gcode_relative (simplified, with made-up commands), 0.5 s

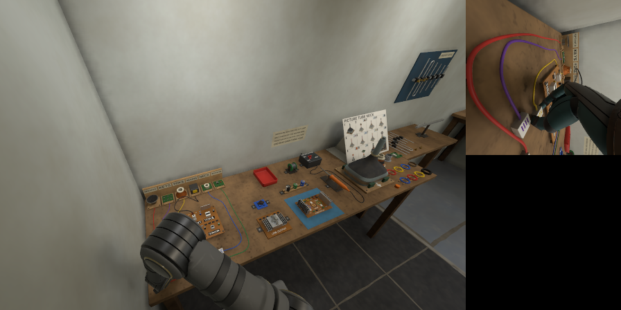R 429 144 773, 4 -57 -82, 100 7 0, 9, tips 13 25 104, 13 55 105, 5 37 60. Base. Camera 20 126 1544, 74 -31 -59, -39 -92 0

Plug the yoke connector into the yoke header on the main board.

G91 G1 X6.0 Y15.5 Z20.1 A12.3 B-9.5 C-12.2 S0.0
M100 (thumb) 0.1 1.3 -0.7
M100 (middle) 0.1 0.1 -3.8
